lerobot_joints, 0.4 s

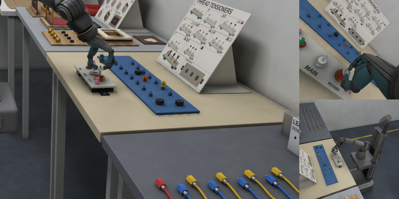R joints 104 -44 69 128 74 56 -63, 429 -71 61, -3 1 -100, 100 -9 -4, 8, tips 15 24 91, 15 52 92, 6 38 53. Torso joints 439. Base. Camera 35 -1536 470, 34 89 -31, 94 -33 8
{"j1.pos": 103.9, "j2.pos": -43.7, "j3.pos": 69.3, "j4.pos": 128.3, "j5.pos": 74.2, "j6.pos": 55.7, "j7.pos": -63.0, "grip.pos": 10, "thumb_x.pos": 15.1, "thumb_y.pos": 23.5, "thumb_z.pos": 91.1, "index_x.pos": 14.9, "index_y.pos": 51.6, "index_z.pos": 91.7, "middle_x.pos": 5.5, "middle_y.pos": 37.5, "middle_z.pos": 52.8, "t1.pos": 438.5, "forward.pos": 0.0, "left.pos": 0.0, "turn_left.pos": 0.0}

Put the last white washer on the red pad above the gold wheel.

{"j1.pos": 104.8, "j2.pos": -43.2, "j3.pos": 72.4, "j4.pos": 130.3, "j5.pos": 77.1, "j6.pos": 52.9, "j7.pos": -65.7, "grip.pos": 0, "thumb_x.pos": 15.2, "thumb_y.pos": 33.4, "thumb_z.pos": 86.1, "index_x.pos": 16.8, "index_y.pos": 41.7, "index_z.pos": 86.5, "middle_x.pos": 5.5, "middle_y.pos": 37.0, "middle_z.pos": 53.4, "t1.pos": 438.4, "forward.pos": 0.0, "left.pos": -0.1, "turn_left.pos": 0.0}
